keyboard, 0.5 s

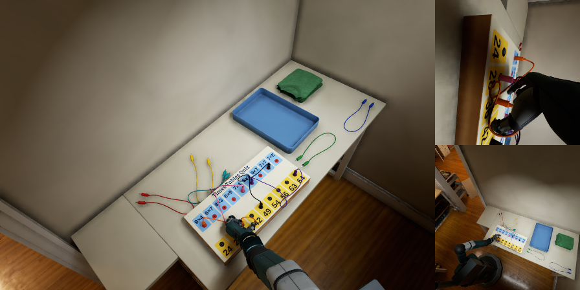R 13 1029 419, 31 64 70, -92 3 39, 45, tips 15 7 124, 15 91 125, 6 43 73. Base. Camera 1098, -6 79 61, 100 8 0

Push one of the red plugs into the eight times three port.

> a3 r7 s7 q1 thumb 0 9 0 index 0 -10 2
